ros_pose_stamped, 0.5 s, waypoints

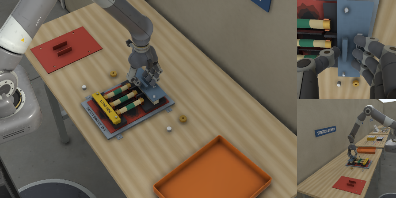R 599 91 957, 0 0 -100, 99 15 0, 25, tips 0 -26 176, 30 23 178, 0 23 178, -30 23 178. Base. Camera 136 -1093 2293, 25 61 -75, 91 -42 -4
pose: {position: {x: 0.5992, y: 0.0907, z: 0.9574}, orientation: {x: -0.650, y: -0.760, z: 0.001, w: 0.001}}
gripper: {position: 0.0253}
thumb: {thumb_x: 0.0000, thumb_y: -0.0255, thumb_z: 0.1760}
index: {index_x: 0.0303, index_y: 0.0232, index_z: 0.1780}
middle: {middle_x: 0.0000, middle_y: 0.0231, middle_z: 0.1780}
ring: {ring_x: -0.0303, ring_y: 0.0229, ring_z: 0.1782}
base: {forward: 0.0000, left: 0.0000, turn_left: 0.000}

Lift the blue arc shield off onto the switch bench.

pose: {position: {x: 0.6003, y: 0.0910, z: 0.9495}, orientation: {x: -0.649, y: -0.761, z: -0.001, w: 0.000}}
gripper: {position: 0.0085}
thumb: {thumb_x: 0.0000, thumb_y: -0.0165, thumb_z: 0.1760}
index: {index_x: 0.0303, index_y: 0.0142, index_z: 0.1781}
middle: {middle_x: 0.0000, middle_y: 0.0141, middle_z: 0.1780}
ring: {ring_x: -0.0303, ring_y: 0.0139, ring_z: 0.1783}
